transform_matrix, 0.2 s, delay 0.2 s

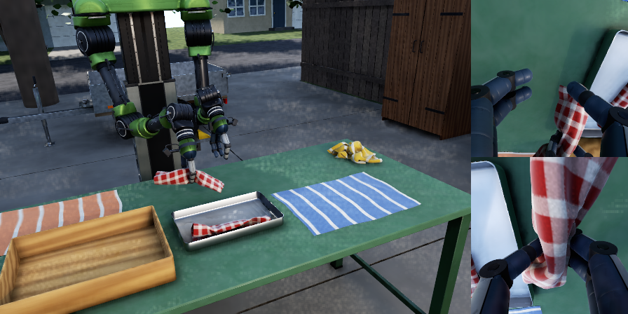R 588 -3 115, 0 0 -100, -100 0 0, 2, tips 0 -10 146, 12 9 147, -12 9 148. L 516 148 152, 14 0 -99, 98 14 14, 40, tips 0 29 146, 12 -28 147, -12 -28 146. Base. Camera 1727 -267 673, -86 33 -39, 38 92 -5
right matrix: -0.004 -1.000 -0.003 0.588 -1.000 0.004 -0.003 -0.003 0.003 0.003 -1.000 0.115; gripper: 0.002; thumb: 0.000 -0.010 0.146; index: 0.012 0.009 0.147; middle: -0.012 0.009 0.148
left matrix: -0.136 0.981 0.139 0.516 0.990 0.138 -0.002 0.148 -0.021 0.137 -0.990 0.152; gripper: 0.040; thumb: 0.000 0.029 0.146; index: 0.012 -0.028 0.147; middle: -0.012 -0.028 0.146
base: 0.000 0.000 0.000

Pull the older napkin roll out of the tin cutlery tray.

right gripper: 0.000; thumb: 0.000 0.003 0.140; index: 0.012 -0.001 0.143; middle: -0.012 -0.004 0.142
left matrix: -0.136 0.981 0.139 0.517 0.990 0.138 -0.002 0.148 -0.021 0.137 -0.990 0.152; thumb: 0.000 0.029 0.145; index: 0.012 -0.027 0.147; middle: -0.012 -0.028 0.147
base: -0.015 -0.008 0.000
